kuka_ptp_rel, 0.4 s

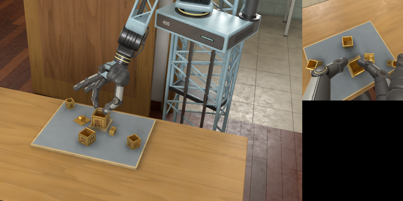R joints -26 44 -29 139 157 31 -53, 606 -17 117, 50 -5 -86, -8 -100 2, 26, tips 0 -25 176, 30 124 157, 0 24 178, -30 124 157. Torso joints 614. Camera 1535 868 1005, -68 -48 -55, -62 78 7

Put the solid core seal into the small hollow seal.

PTP_REL {A1 -4.42, A2 -1.09, A3 -0.67, A4 -3.11, A5 -4.16, A6 -12.23, A7 22.52}
GRIP(42.8)
SET_thumb({thumb_x 0.0, thumb_y -2.7, thumb_z 0.0})
SET_middle({middle_x 0.0, middle_y 2.4, middle_z 0.0})
